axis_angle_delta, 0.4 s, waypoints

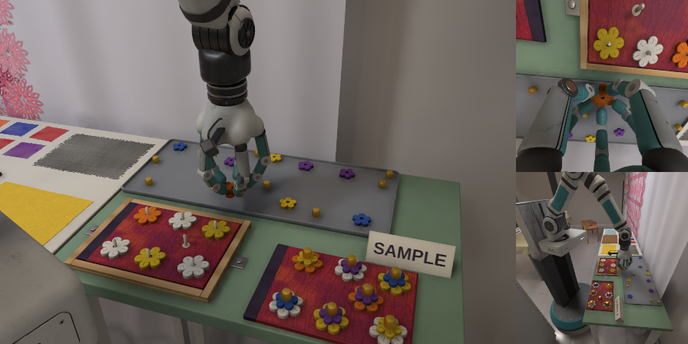R 530 103 63, 1 1 -100, 45 89 1, 30, tips 0 -22 146, 22 -7 146, 14 19 146, -14 19 146, -22 -8 146. Base. Camera 65 -366 491, 63 56 -53, 65 -76 -3

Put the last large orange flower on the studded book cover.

position: -8.6 -0.9 1.1; rotation: -0.04 0.08 1.00 6.8; gripper: 1.5; thumb: 0.0 0.2 0.0; index: -0.3 0.1 -0.1; middle: -0.3 -0.3 -0.2; ring: 0.2 -0.2 -0.1; little: 0.3 0.1 -0.2
base: 0.0 0.0 0.0
